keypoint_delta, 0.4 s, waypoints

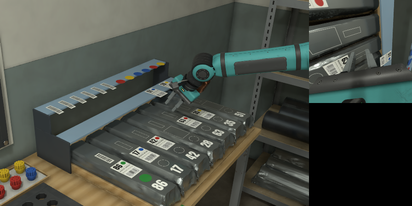R 102 638 1325, -44 84 30, -69 -54 48, 30. Camera 782, 2 43 90, 100 -5 0

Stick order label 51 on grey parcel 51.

R511526606458474531470455523
